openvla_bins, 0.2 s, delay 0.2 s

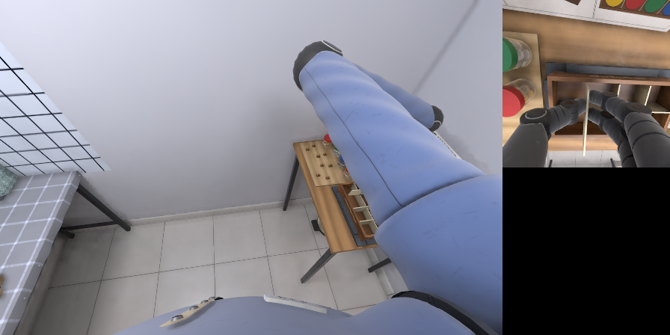R 522 94 929, -8 67 73, 14 74 -66, 0, tips 0 -9 175, 15 10 178, -15 10 178. Base. Camera 889, 0 -61 -79

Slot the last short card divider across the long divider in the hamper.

126 130 130 129 137 121 0 128 128 128 128 128 128 128 128 128 128 128 128
